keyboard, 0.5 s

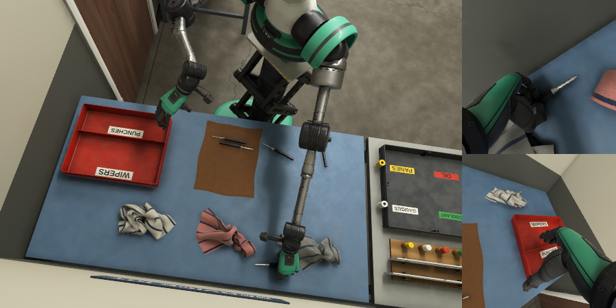R -133 1053 541, 0 100 0, -78 0 -62, 96, tips 15 -12 123, 21 106 124, 4 106 125, -13 107 122, -28 104 102. L 272 1267 28, -1 100 -1, 2 1 100, 4, tips 18 -33 106, 18 -60 107, 6 -44 65, -9 -40 58, -21 -41 52. Base. Camera 2083, 6 93 36, 100 -7 0

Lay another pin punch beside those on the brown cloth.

L> d1 r20 x4 thumb 0 -1 0 index 1 2 0 ring -1 -2 -1
